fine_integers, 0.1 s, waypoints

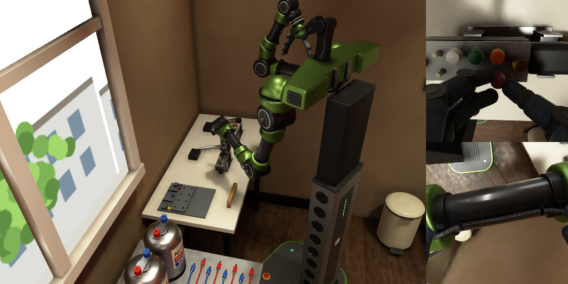R 275 -197 1551, 0 0 -100, 100 0 0, 126, tips 0 -75 146, 12 74 147, -12 74 147. L 554 38 970, -1 4 -100, 41 -91 -4, 5, tips 0 14 145, 12 -11 147, -12 -5 145. Base. Camera -663 1274 2261, 60 -56 -58, -71 -70 -5
27526,-19707,155116,-22199,-22195,33,12610,0,-7484,14559,1152,7362,14675,-1151,7362,14675,55437,3757,97006,-30353,-6504,-31,457,0,1373,14540,1151,-1057,14670,-1152,-532,14525,0,0,0

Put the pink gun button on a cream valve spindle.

27579,-19675,155111,-22206,-22192,31,12610,0,-7483,14560,1152,7360,14675,-1152,7360,14675,55506,3692,96940,-30380,-6410,-11,0,0,1101,14500,1152,-521,14476,-1151,-519,14538,13,13,4
